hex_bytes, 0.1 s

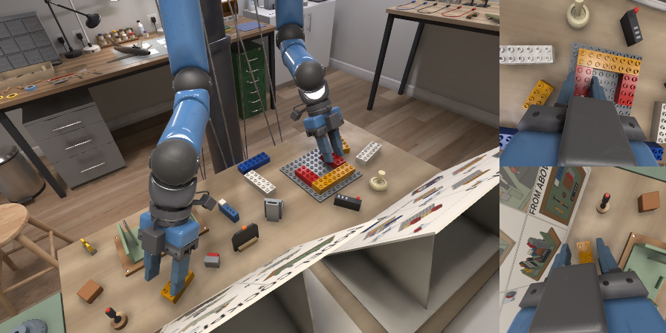R -193 467 238, -23 88 -42, -88 0 47, 50. L 193 490 588, 28 86 -42, -83 0 -57, 30. Base. Camera 530, -5 66 75, 100 8 0

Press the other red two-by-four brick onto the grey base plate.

80080080080080080076E800800800800800800C88800800800
